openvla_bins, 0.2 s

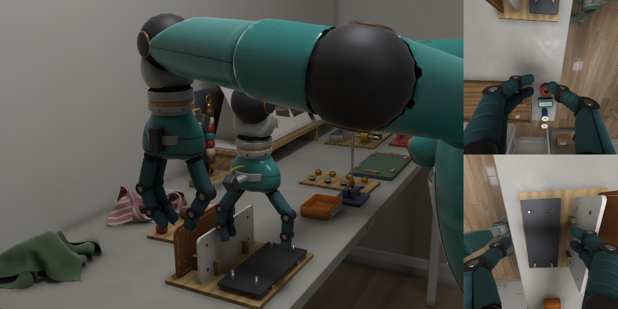R 42 141 962, 3 96 26, -86 -11 50, 95, tips 0 -57 145, 12 56 146, -12 56 146. L -73 86 764, 3 96 26, 85 11 -51, 20, tips 0 19 145, 12 -18 146, -12 -18 146. Base. Camera 484, -3 -96 -27

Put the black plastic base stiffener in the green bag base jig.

128 129 130 128 128 128 193 128 128 128 128 128 128 128 128 128 128 128 128 128 128 128 40 128 128 128 128 128 128 128 128 128 128 128 128
